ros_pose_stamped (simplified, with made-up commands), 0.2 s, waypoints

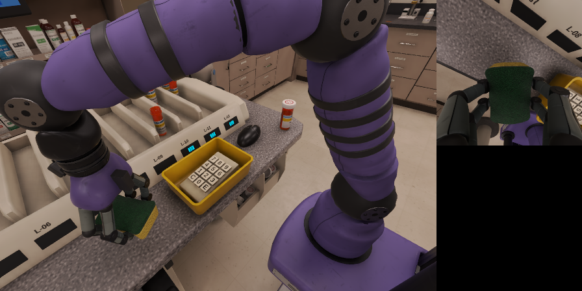R 353 385 1090, -1 -2 -100, 52 -85 1, 40, tips 18 -27 146, 18 28 146, -18 29 146, -18 -28 146. Camera 73 392 1430, 57 -51 -64, -70 -71 -6
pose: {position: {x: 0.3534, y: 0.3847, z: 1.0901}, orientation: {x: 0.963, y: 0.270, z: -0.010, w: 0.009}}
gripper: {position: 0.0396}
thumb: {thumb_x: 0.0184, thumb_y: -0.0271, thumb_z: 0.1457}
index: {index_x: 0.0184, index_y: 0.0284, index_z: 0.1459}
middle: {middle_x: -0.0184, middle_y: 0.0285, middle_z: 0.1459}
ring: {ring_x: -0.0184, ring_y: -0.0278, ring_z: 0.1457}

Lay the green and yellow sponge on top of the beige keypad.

pose: {position: {x: 0.3609, y: 0.2928, z: 1.1201}, orientation: {x: 0.874, y: 0.485, z: -0.026, w: 0.027}}
gripper: {position: 0.0282}
thumb: {thumb_x: 0.0184, thumb_y: -0.0252, thumb_z: 0.1459}
index: {index_x: 0.0184, index_y: 0.0277, index_z: 0.1465}
middle: {middle_x: -0.0184, middle_y: 0.0276, middle_z: 0.1465}
ring: {ring_x: -0.0184, ring_y: -0.0269, ring_z: 0.1461}
